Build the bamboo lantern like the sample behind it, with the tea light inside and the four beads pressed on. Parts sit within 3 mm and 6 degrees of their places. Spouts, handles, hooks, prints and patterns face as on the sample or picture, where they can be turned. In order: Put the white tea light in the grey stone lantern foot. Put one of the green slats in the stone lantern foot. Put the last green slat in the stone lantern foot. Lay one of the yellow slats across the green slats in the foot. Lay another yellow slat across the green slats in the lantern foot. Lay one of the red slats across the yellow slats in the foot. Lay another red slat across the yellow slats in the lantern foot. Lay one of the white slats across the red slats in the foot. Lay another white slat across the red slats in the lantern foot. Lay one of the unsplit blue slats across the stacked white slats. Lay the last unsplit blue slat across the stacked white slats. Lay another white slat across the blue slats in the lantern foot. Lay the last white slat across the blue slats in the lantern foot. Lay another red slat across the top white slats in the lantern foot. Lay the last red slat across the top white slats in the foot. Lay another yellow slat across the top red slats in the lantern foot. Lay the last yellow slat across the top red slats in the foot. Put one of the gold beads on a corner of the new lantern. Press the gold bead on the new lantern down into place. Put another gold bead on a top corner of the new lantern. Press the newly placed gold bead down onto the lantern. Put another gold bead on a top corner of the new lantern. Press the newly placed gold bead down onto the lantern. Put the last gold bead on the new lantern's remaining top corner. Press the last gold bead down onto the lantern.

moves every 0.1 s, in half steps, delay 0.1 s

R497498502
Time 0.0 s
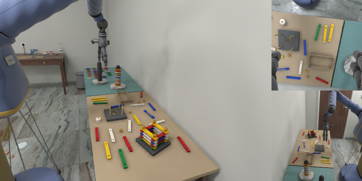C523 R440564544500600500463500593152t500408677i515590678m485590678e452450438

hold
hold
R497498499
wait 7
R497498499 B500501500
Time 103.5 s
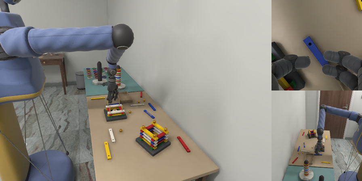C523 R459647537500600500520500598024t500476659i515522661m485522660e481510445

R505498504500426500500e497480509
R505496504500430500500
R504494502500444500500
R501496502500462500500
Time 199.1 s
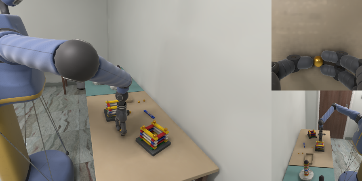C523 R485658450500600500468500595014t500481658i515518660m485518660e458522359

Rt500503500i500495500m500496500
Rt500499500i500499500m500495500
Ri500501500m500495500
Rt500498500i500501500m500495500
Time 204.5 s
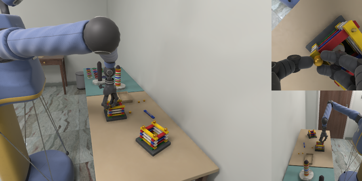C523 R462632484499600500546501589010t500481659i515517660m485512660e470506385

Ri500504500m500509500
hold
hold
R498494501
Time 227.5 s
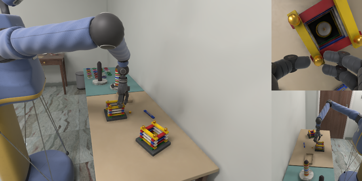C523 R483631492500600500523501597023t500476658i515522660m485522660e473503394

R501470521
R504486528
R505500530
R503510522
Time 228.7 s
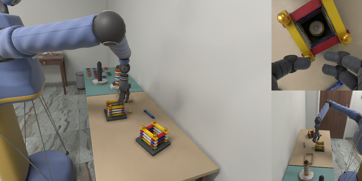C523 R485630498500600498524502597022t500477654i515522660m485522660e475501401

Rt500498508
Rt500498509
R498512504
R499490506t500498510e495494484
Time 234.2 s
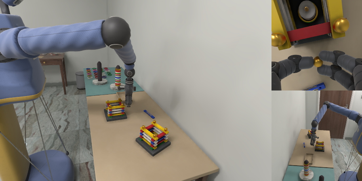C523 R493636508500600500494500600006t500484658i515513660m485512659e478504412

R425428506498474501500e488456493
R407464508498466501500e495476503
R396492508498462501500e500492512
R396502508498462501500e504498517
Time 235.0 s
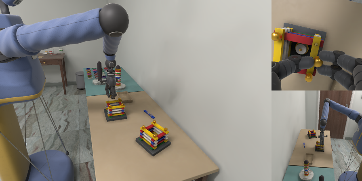C523 R459627511500600500453500588006t500484658i515513660m485512659e476493415

hold
hold
Rt500504498i500495497
R492498495
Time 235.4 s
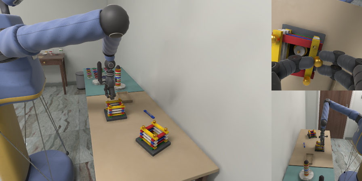C523 R459627511500600500452500588006t500484658i515513660m485512659e476494416

R482502483
R479506478
R484506482
R489506490
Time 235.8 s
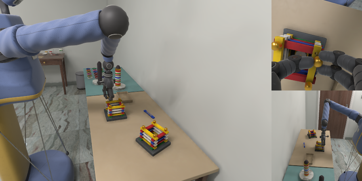C523 R456629508500600500452500588006t500484658i515513659m485512659e476495413

R493504497
R496506501
R498508501
R498508501
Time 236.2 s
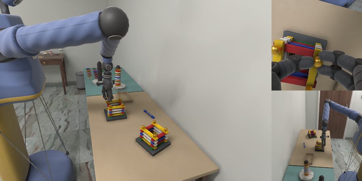C523 R455630507500600500452500588006t500484658i515513659m485512659e476497412

R498508501
R497506499
hold
Rt500503499i500496499
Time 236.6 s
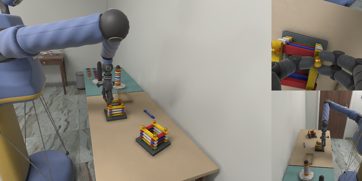C523 R455632507500600500452500588006t500484658i515513659m485512659e477498413

hold
R497498502
Rt500504499i500496498
hold
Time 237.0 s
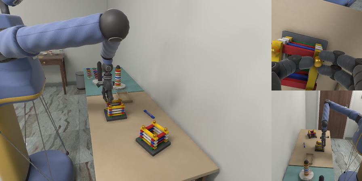C523 R455632507500600500452500588006t500483658i515513660m485512659e477498413

hold
hold
Rt500502499i500498499m500499500
Rt500500499i500499500m500499500
Rt500498500i500501500m500501500
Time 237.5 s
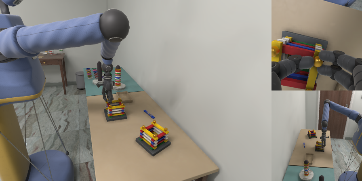C523 R455632507500600500452500588006t500484659i515513660m485512660e477498413

Rt500497500i500503500m500503500
Rt500496500i500504500m500505500
Rt500494500i500508500m500509500
Rt500496500
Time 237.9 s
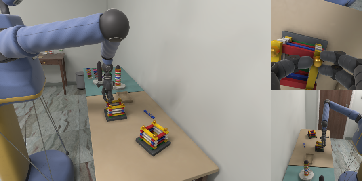C523 R455632507500600500452500588012t500480659i515516660m485515660e477498413

hold
hold
hold
R497488502
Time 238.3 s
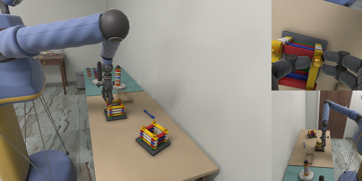C523 R455632507500600500452500588023t500476659i515522660m485522660e477498413

R497474502
R494468506e494478502
R489472517
R486484526
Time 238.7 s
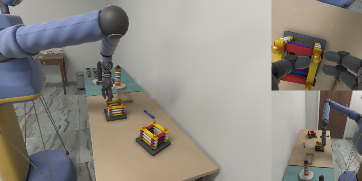C523 R454628508500600500452500588023t500476659i515522660m485522660e476495413

R485498529
R490508521
R492514510
R496514501
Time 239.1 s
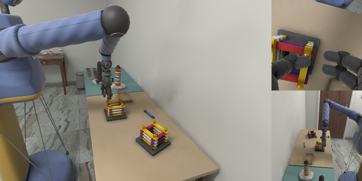C523 R452628513500600500452500588023t500476658i515522660m485522660e477495419

R496516498
R496520501500500500500
R494524502t500498504
R494526502
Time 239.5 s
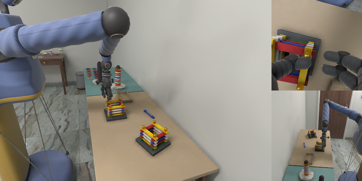C523 R453629512501600499452501588021t500478655i515522660m485522660e477496420

Rt500498507
Rt500497508
Rt500497509
Rt500496509
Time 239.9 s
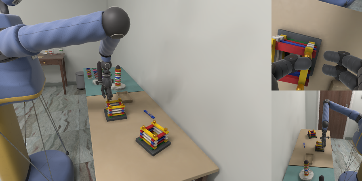C523 R453630512501600498452502588021t500478654i515522660m485522660e478496421

R492510503t500484510i500509499m500510500
R492492503t500474514i500516505m500517506e497498481
R493464497t500470514i500515506e490476471
R493432490t500472511
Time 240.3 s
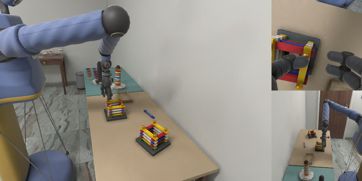C523 R452627513501600499452502588042t500468662i515533663m485533663e477495421

R489412479t500489502
R481410464t500507496
R478416455t500512496e470452436
R475422452t500510497
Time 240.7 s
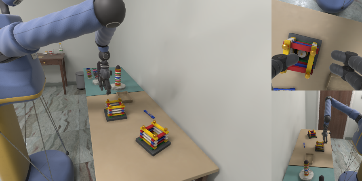C523 R450610507500600500452500588062t500453667i515538666m485538666e473485411

R475422452
R476422449t500502499
R478432455e465466439
R481446464
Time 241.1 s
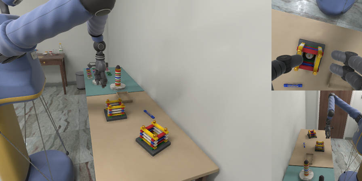C523 R445594496500600501452499588055t500460665i515538666m485538666e465476396

R487464480
R495484492
R497496499
hold
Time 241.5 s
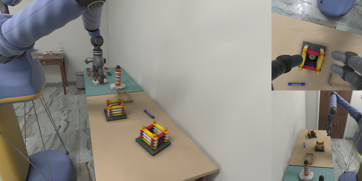C523 R443588492500600500452500588056t500460665i515538666m485538666e461471390

hold
hold
hold
hold
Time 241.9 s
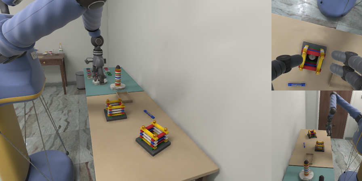C523 R443588492500600500452500588056t500460665i515538666m485538666e461471390

hold
hold
hold
hold
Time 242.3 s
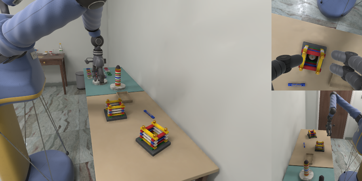C523 R443588492500600500452500588056t500460665i515538666m485538666e461471390

done
